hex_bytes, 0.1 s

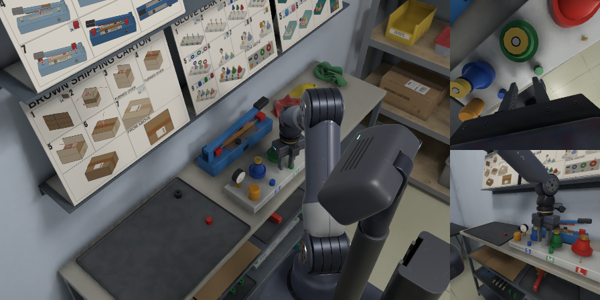R 219 1188 1109, 0 100 0, 88 0 48, 33. Base. Camera 2114, 0 71 70, 100 0 0

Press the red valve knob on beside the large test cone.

7BF6F07AD7FC802781B2B800800800
